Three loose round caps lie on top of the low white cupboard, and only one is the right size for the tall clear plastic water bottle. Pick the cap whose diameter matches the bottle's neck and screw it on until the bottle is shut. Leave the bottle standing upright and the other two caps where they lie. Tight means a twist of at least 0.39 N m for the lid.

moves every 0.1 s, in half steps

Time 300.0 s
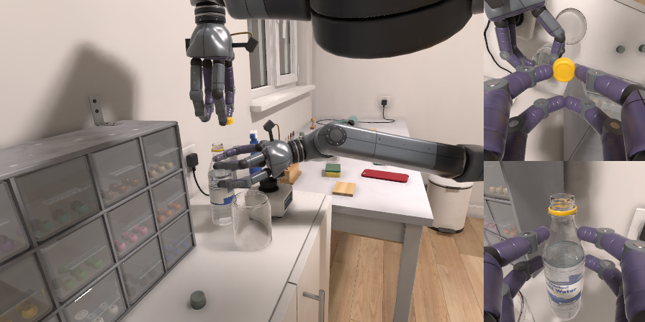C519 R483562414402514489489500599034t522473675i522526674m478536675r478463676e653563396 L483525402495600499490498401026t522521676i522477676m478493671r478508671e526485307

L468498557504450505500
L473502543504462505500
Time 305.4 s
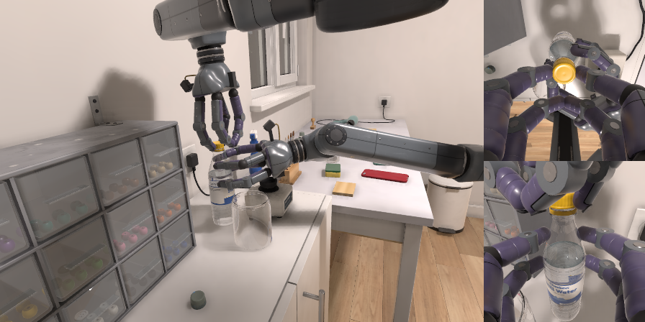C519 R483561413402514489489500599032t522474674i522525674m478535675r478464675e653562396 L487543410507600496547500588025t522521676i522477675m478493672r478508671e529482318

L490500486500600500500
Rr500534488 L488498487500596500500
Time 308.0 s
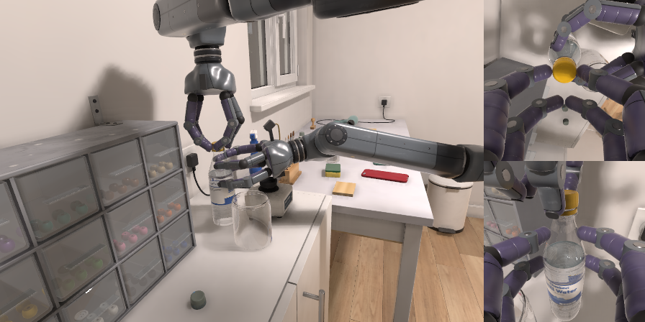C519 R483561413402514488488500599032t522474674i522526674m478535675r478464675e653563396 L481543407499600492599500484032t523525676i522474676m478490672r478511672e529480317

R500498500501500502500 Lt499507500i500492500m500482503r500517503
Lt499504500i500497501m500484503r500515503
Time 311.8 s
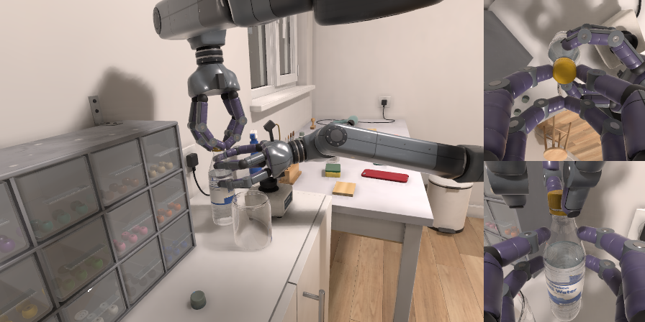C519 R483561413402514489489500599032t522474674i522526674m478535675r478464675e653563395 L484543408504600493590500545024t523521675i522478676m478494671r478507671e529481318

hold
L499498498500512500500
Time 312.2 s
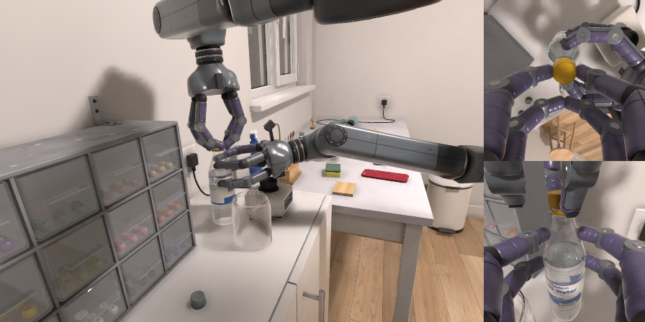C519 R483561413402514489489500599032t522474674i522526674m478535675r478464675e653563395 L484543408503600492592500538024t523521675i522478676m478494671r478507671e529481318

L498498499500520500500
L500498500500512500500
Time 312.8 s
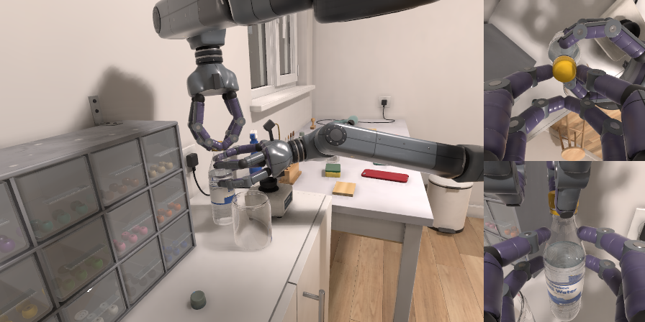C519 R483561414402514489489500599032t522475674i522526674m478535675r478464675e653563396 L484543408503600492595500530024t523521675i522478676m478494671r478507671e529481318

Lt499484496i500513496
hold
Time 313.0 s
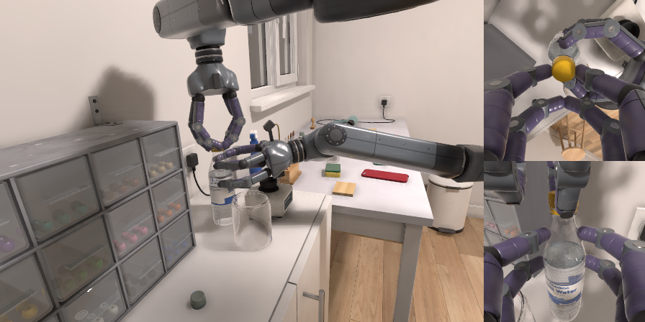C519 R483562414402514488488500599032t522475674i522526675m478535675r478464675e653563396 L484543408503600492595500530026t523520677i522476678m478494671r478507671e529481318

Lt499486495
Lt499487496
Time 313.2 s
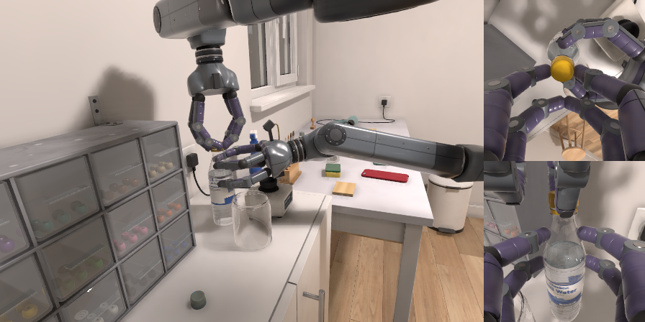C519 R483562414402514488488500599032t522475674i522526675m478535675r478464675e653563396 L484543408503600492595500530025t523519677i522475678m478494671r478507671e529481318

hold
R503496497 Lt499486497i500516495
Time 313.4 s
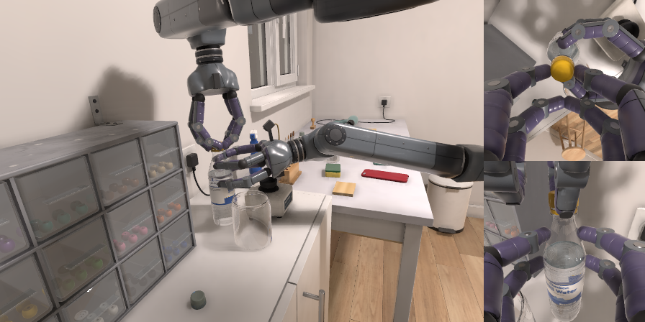C519 R483562414402515488488500599032t522475674i522526675m478535675r478464675e653563396 L484543408503600492595500530025t523519677i522475678m478494671r478507671e529481318

Rt500515495m500466489
hold
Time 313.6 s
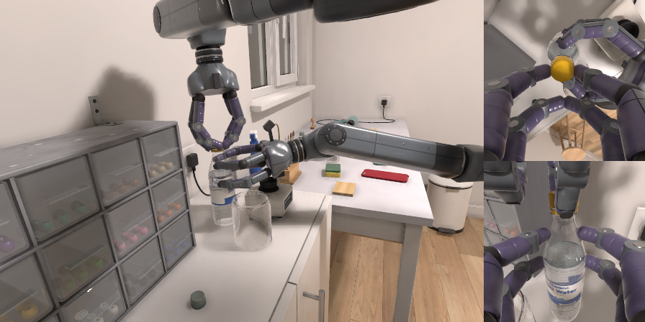C519 R483562413402515488488501599032t522475674i522526675m478535675r478464675e653563396 L484543408503600492595500530025t523519678i522475678m478494671r478507671e529481318

hold
hold
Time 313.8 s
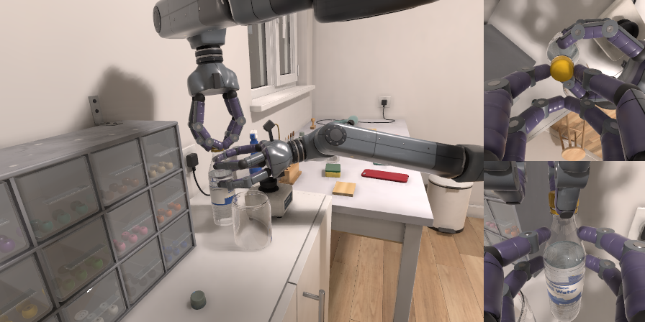C519 R483562413402515488488501599032t522475674i522526675m478535675r478464675e653563396 L484543408503600492596500530025t523518678i522474678m478494671r478507671e529481318

Lt500494497i500505498m500495505r500505505
hold
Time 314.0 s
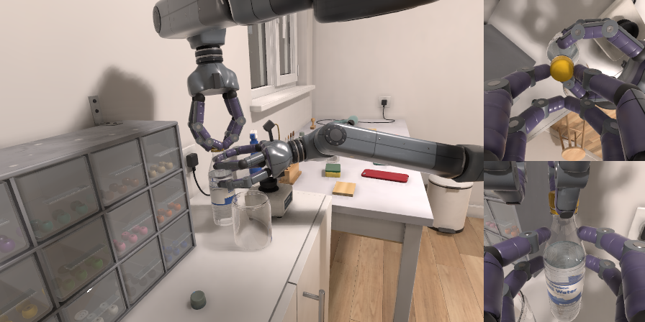C519 R483562413402515488488501599032t522475674i522526675m478535675r478464675e653563396 L484543408503600492596500530026t523518678i522474678m478493672r478508672e529481318

Lm500496504r500503504
Lt499495498i500505498m500501502r500498502
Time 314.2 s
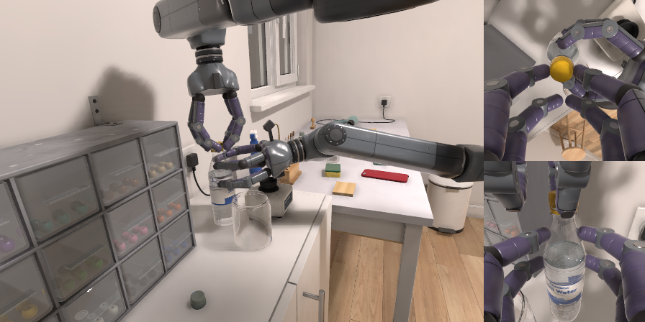C519 R483562413402515488488501599032t522475674i522526675m478535675r478464675e653563396 L484543408503600492596500529027t523519678i522473678m478489675r478511675e529481318

Lt499496498m500504500
Lm500505500r500495500
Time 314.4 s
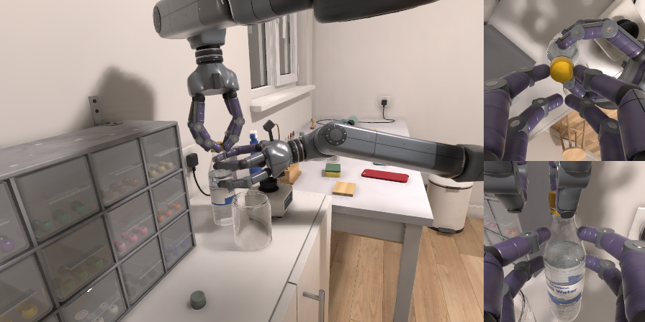C519 R483562413402515488488500599032t522475674i522526675m478535675r478464675e653563397 L484543408503600492596500529027t522519677i522473677m478491676r478510676e529481318

Lt500491497i500511496m500505497r500494497
Lt500482493i500524491m500516491r500482490
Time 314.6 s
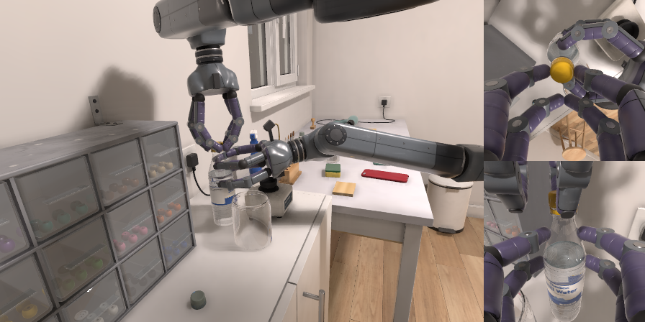C519 R483562413402514488488500599032t522475674i522526675m478535675r478464675e653563397 L484543408503600492596500529027t522519677i522473677m478492676r478508676e529481318

Lt500474488i500535485m500527484r500472483
Lt500472487i500537483m500529483r500471482
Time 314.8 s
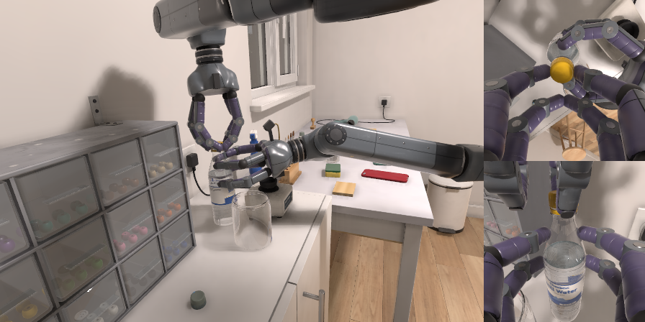C519 R483561413402514488488500599032t522475674i522526675m478536675r478464675e653563397 L484543408503600492596500529025t522518677i522474677m478493674r478506675e529481318

hold
L498500501
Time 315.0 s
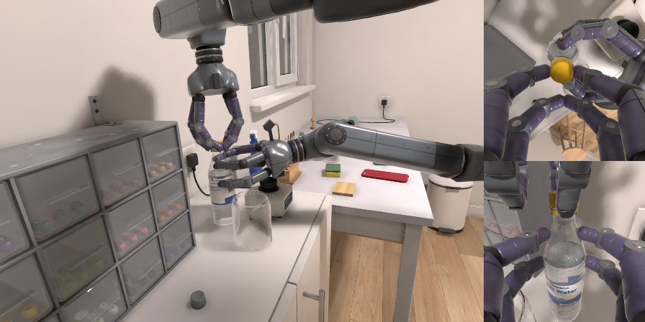C519 R483561413402514488488500599032t522475674i522526675m478536675r478464675e653563397 L484543408503600492596500529025t522518677i522474677m478493674r478506674e529481318

hold
hold
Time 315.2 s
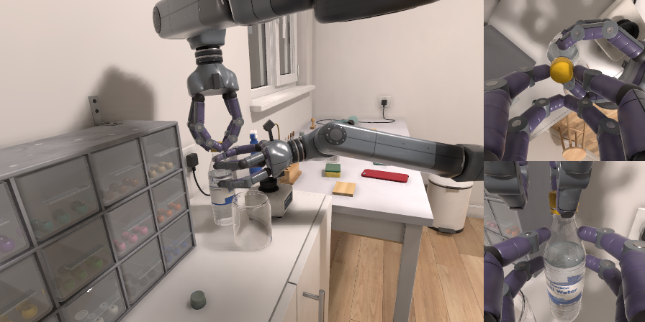C519 R483561413402514488488500599032t522475674i522526675m478536675r478464675e653563397 L484543408503600492596500529025t522518677i522474676m478493674r478506674e530481318

hold
hold
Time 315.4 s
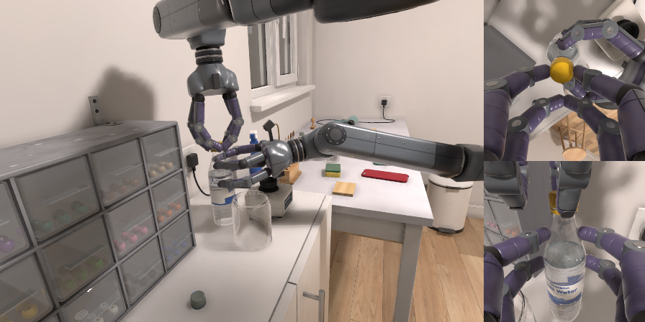C519 R483561413402514488488500599032t522475674i522526675m478536675r478464675e653563397 L484543408503600492596500529025t522518677i522474676m478493674r478506674e530481319

L496498499501524502500
L491500498501544502500
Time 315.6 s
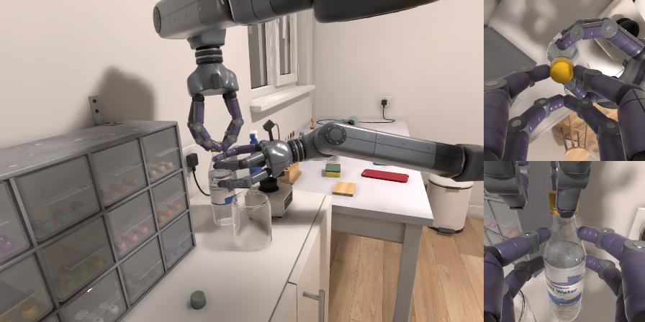C519 R483561413402514488488500599032t522475674i522526675m478536675r478464675e653563397 L483543408502600492597500522024t522518677i522474676m478493674r478506674e529481318

L493500498500540500500
L494498500500528500500
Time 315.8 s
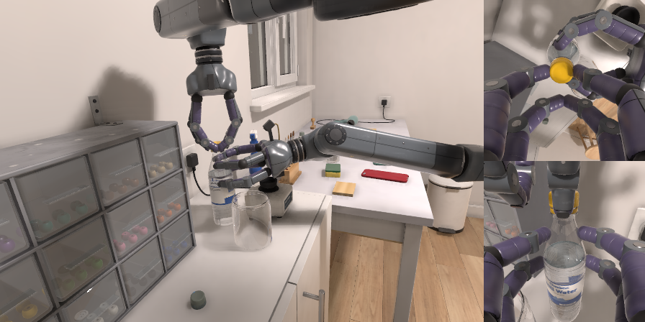C519 R483562413402514488488500599032t522475674i522526675m478536675r478464675e653563396 L483543408501600492600500507024t523517677i522474676m478493674r478506674e529480318

L496498499501516502500
hold
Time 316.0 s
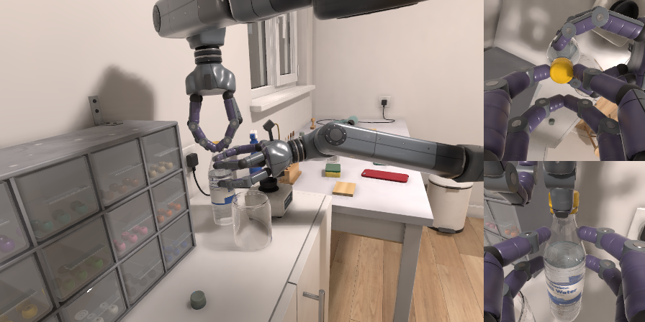C519 R483561413402514488488500599032t522475674i522526675m478536675r478464675e653563396 L482543408501600492600500502024t524518677i522474676m478493674r478506674e529480318

hold
L500500500500502500500
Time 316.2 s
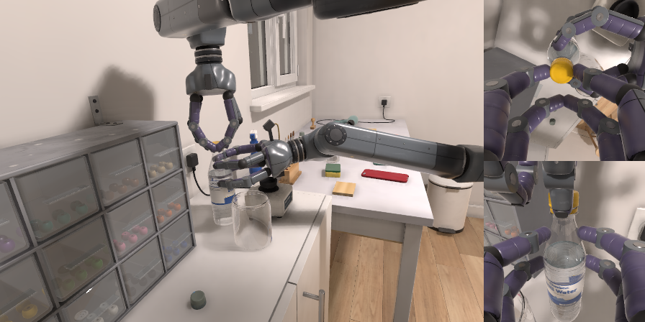C519 R483561413402514489489500599032t522475675i522526675m478536675r478464675e652563396 L482543408500600492600500501024t524518677i522474676m478493674r478506674e529480318

hold
L500500500500504500500
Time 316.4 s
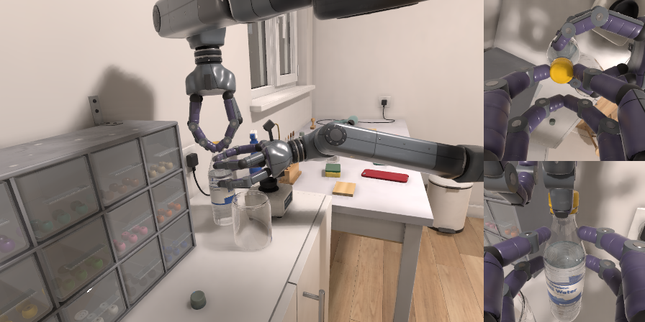C519 R483561413402514489489501599032t522475675i522526675m478536675r478464675e653563396 L482543408500600492600500501024t524517677i522474676m478493674r478506674e529480318

L498500499501516502500
L496498499501526502500
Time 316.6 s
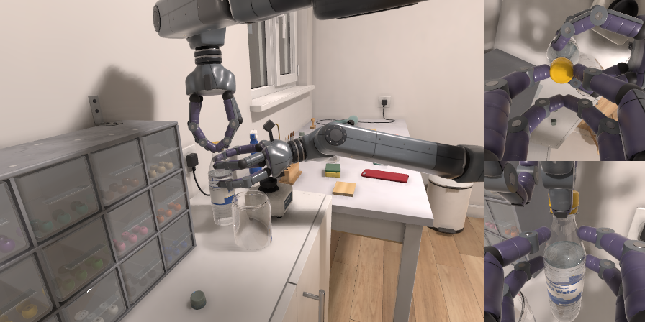C519 R483562413402514489489501599032t522475675i522526675m478536675r478464675e653563396 L482543408500600492600500496024t524517677i522474676m478493674r478506674e529480318

L496498499500520500500
hold
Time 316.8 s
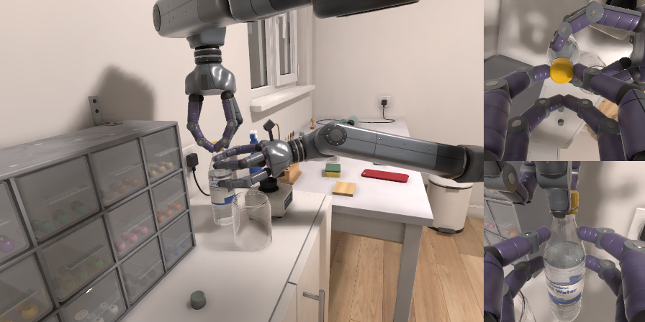C519 R483561413402514489489500599032t522475675i522526675m478536675r478464675e653563395 L482543407500600492599500489024t524518677i522474676m478493674r478506674e529480318

hold
L498500501501516502500
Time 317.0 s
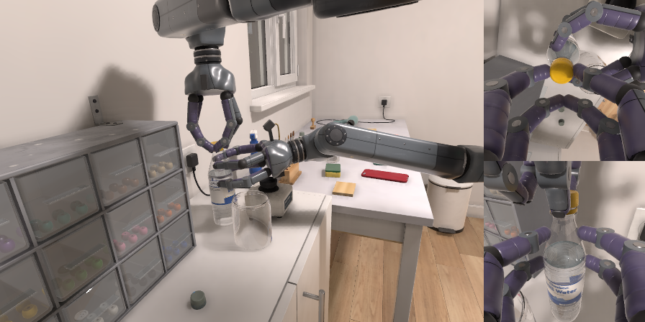C519 R483561413402514489489500599032t522475675i522526675m478536675r478464675e652563395 L482543408500600492599499489024t524518677i522474676m478493674r478506674e529480318

L496500501501528502500
L496498499501522502500i501537484
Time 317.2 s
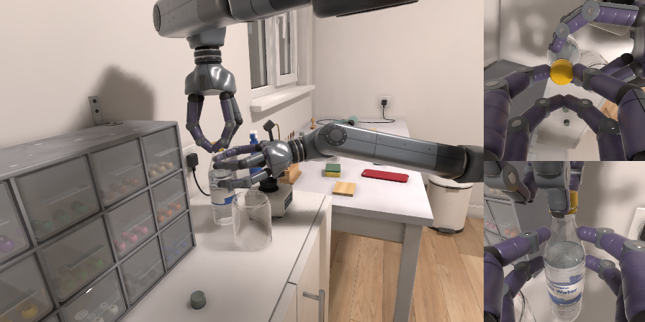C519 R483561413402514489489500599032t522474675i522526675m478536675r478464675e653563395 L481543408499600492598500480024t524517676i522474676m478493674r478506674e529480318

Li501536484
Li502536484
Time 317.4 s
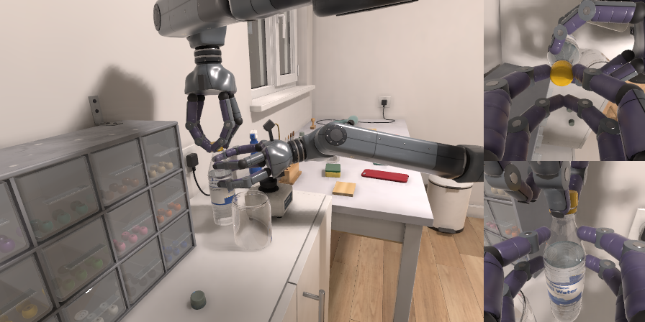C519 R483561413402514489488500599032t522474675i522526675m478536675r478464675e653563396 L481543408498600492597500476023t524517676i522475676m478493674r478506674e529480318

Li502536484
L499500498t498480491i501528489m500522488r500478488
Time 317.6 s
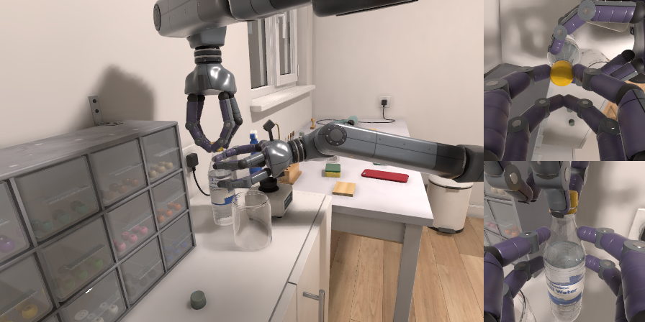C519 R483561413402514488488500599032t522474675i522526675m478536675r478464675e653563396 L481543408498600492597500476023t524517676i522475676m478493674r478506674e529480318

Lt499493498i500510498m500508497r500492497
Lt500501500i500499500m500499500r500501500
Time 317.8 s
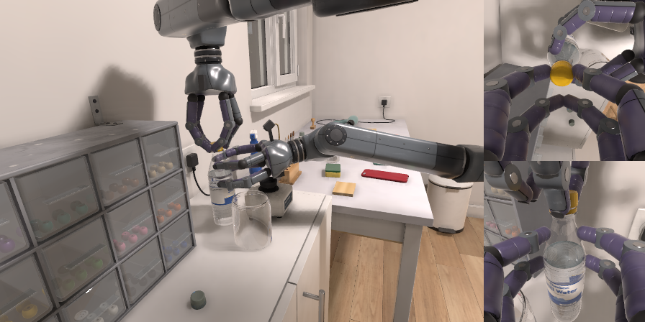C519 R483561413402514488488500599032t522474675i522526675m478536675r478464675e653563396 L481543408498600492597500476024t524517677i522474677m478493674r478507675e529480318

Lt500502500i500498500m500498500r500502500
Lt500503499i500497499m500497499r500503499
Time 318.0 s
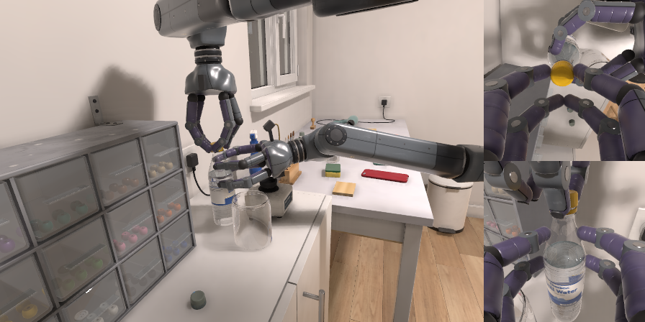C519 R483562413402514488488500599032t522474675i522526675m478536675r478464675e653563396 L481543408498600492597500476027t524519677i522473677m478492675r478508675e529480318

Lt500503499i500496499m500496499r500503499
Lt499511499i500489500m500483501r500518501
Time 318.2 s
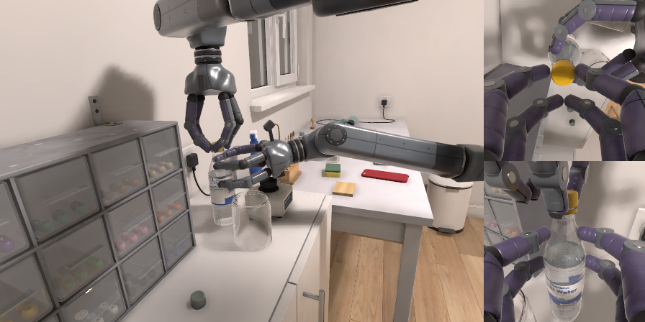C519 R483561413402514488488500599032t522475675i522526675m478536675r478464675e653563397 L481543408498600492597500476032t524522676i522471676m478490674r478510674e529480318

Lt498518499i500484500m500476502r500525502
Lt498514500i500489500m500479502
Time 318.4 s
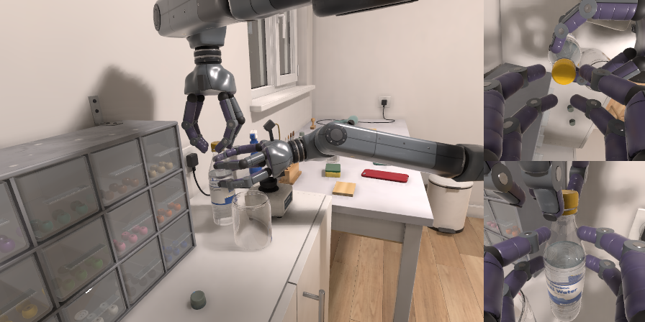C519 R483561413402514488488500599032t522475675i522526675m478536675r478464675e653563397 L481543408498600492597500476049t523531676i522463676m478477675r478523676e529480318

Lt499505500i500497500
L502496499i500503500m500495500r500505500
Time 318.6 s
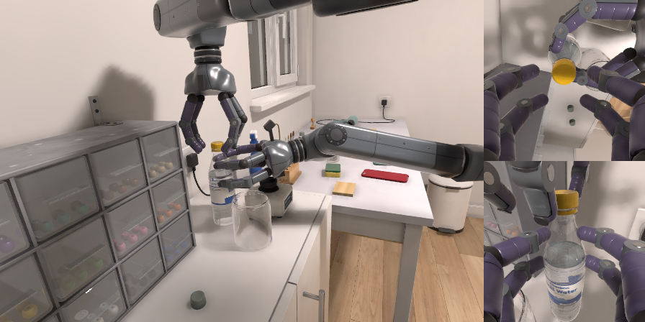C519 R483561413402514488488500599032t522475675i522526675m478536675r478464675e653563397 L481543408498600492597500476061t522538676i522458676m478468676r478532676e529480318

R500498500500502500500 L502482499t500498500i500506500
L501464498
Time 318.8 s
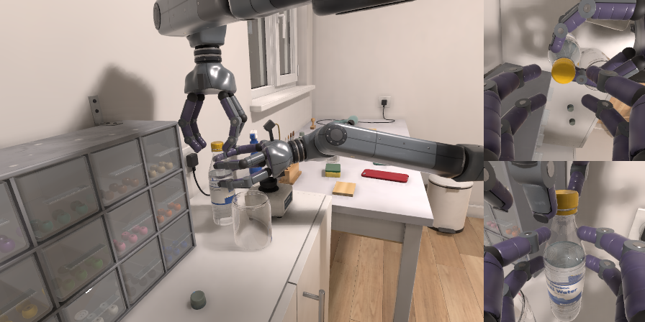C519 R483561413402514488488500599032t522475675i522526675m478536675r478464675e653563397 L481542408498600492597500476056t522536676i522461676m478465676r478535676e529479317

L504446493m500499500
R501496502 L510436485
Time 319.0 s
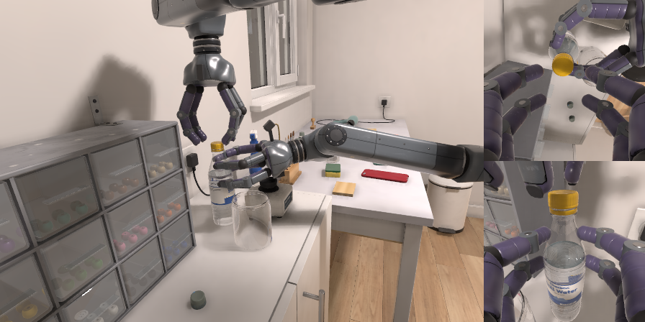C519 R483561413402514489488500599032t522475675i522526675m478536675r478464675e653563396 L481537407498600492597500476053t522536676i522464676m478465676r478535676e529477317

R497496513 L521440469505496503500e480492443
R492496525 L529454455512492507500
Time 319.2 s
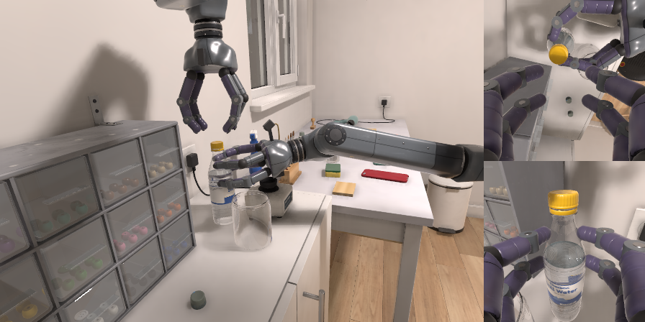C519 R483561415402514489488500599032t522475675i522526675m478536675r478464675e652563397 L483530404496600494597502477053t522536676i522464676m478465676r478535676e527475311

R490498530 L533474445519490507500
R490498532 L534488445523488508500
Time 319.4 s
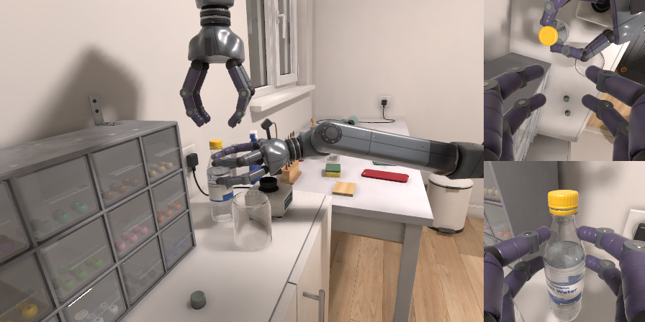C519 R482561418402514488488500599032t522475675i522526675m478536675r478464675e651562400 L486526399493600501598507481053t522536676i522464676m478465676r478535676e524477299

R491498534 L536496444524484510500
R491496534 L542496441527484509500
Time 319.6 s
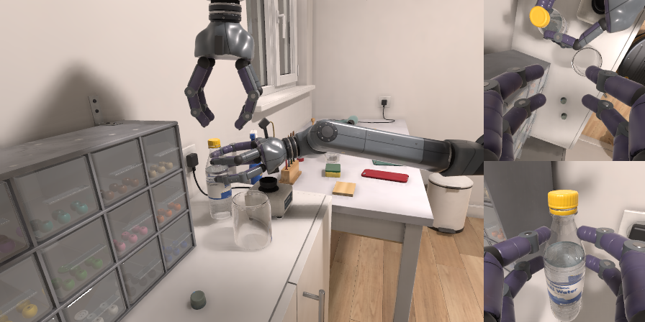C519 R480561422402514488488500599032t522475675i522526675m478536675r478464675e650561404 L490526393488599510598513487053t522536676i522464676m478465676r478535676e522479286

R492498531 L544500436532484510500
R492496529 L545502429534482509500e526540368
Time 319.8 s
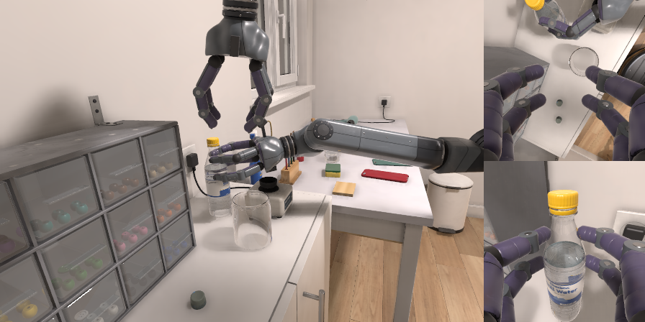C519 R479561425402514488488500599032t522475675i522526675m478536675r478464675e649561407 L494526387482596520598519495053t522536676i522464676m478465676r478535676e524482271

R490498530 L545502429533482507500e538546369
R490500530 L541502437531484506500
